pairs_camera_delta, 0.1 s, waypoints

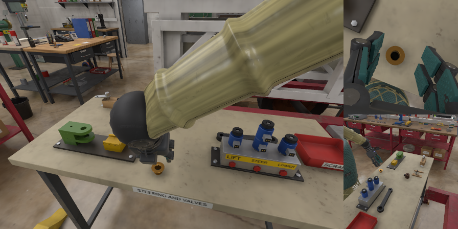R -43 106 459, 4 43 90, 100 4 -6, 58. Camera 1324, 0 -84 -54

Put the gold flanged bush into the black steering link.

position x=+0 y=+16 z=+8 rotation rx=-1.8 ry=-0.1 rz=+0.0
